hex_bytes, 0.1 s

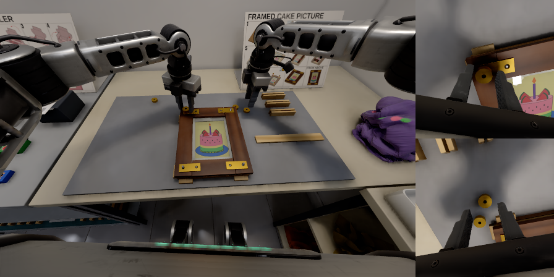R 161 335 439, 0 100 0, 5 0 -100, 40. L -80 339 400, 0 100 0, 92 0 -40, 34. Base. Head 2 53. Camera 406, 0 80 60, 100 0 0

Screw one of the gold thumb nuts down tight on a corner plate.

800800800800800800A2A8007FD8048017FE597B0A800800800800800
